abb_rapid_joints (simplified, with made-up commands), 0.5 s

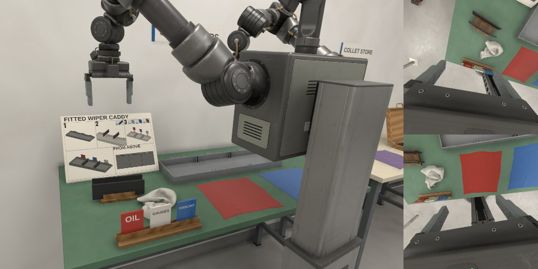R joints 126 -2 -84 120 -73 32 -141, 316 24 419, 0 0 -100, 0 -100 0, 110. L joints -16 134 16 118 -63 34 139, 405 454 418, 0 0 -100, 0 -100 0, 110. Torso joints 845. Base. Camera -471 703 583, 79 -55 -28, -55 -83 6
T_ROB_R: MoveAbsJ [125.7,-2.1,-84.4,119.9,-73.4,32.3,-141.3], v10, fine, tool0;
T_ROB_R: g_MoveTo 110.0;
T_ROB_L: MoveAbsJ [-15.9,134.2,16.1,117.9,-62.8,34.0,139.2], v10, fine, tool0;
T_ROB_L: g_MoveTo 110.0;
Set_torso [845.1];
Set_base [0.0,0.0,0.0];

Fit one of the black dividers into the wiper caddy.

T_ROB_R: MoveAbsJ [125.7,-2.0,-84.4,120.1,-73.4,32.2,-141.2], v300, fine, tool0;
T_ROB_L: MoveAbsJ [-16.0,134.3,16.2,118.0,-62.8,34.0,139.3], v400, fine, tool0;
Set_base [0.3,0.1,18.4];
